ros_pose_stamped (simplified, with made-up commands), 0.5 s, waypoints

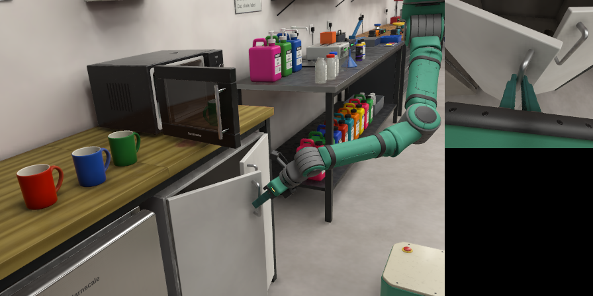R 458 613 742, 71 -11 -69, -15 -99 0, 12. Camera -123 1674 1380, 52 -78 -33, -84 -53 -8
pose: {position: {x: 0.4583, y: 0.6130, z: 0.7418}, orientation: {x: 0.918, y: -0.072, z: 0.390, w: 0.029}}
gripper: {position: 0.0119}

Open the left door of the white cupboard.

pose: {position: {x: 0.3753, y: 0.7036, z: 0.7427}, orientation: {x: 0.918, y: 0.047, z: 0.393, w: -0.019}}
gripper: {position: 0.0000}
